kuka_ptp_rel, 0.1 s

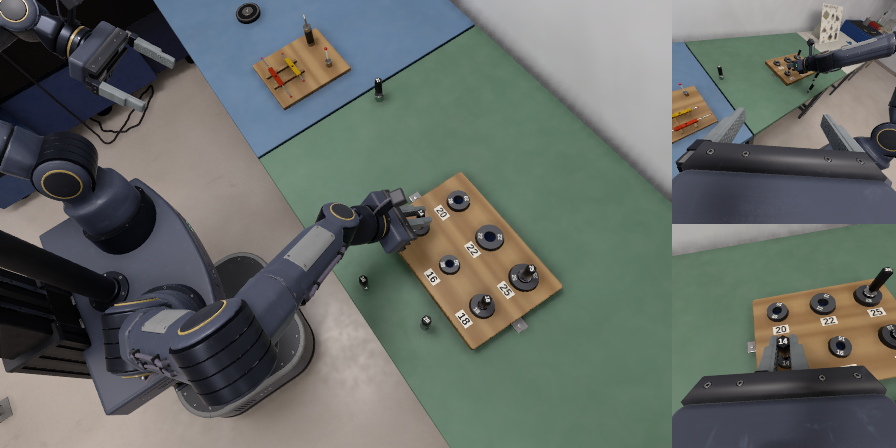R joints 25 35 27 110 53 -31 105, 600 -263 82, 76 -9 -64, -12 -99 0, 15. L joints -12 -33 -12 129 30 51 123, 307 154 311, 53 -69 -49, -70 -68 22, 110. Torso joints 495. Base. Camera 364 -525 925, 10 38 -92, 83 -53 -13

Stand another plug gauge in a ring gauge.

R: PTP_REL {A1 0.31, A2 0.41, A3 0.12, A4 0.13, A5 -0.90, A6 -0.26, A7 0.62}
R: GRIP(0.3)
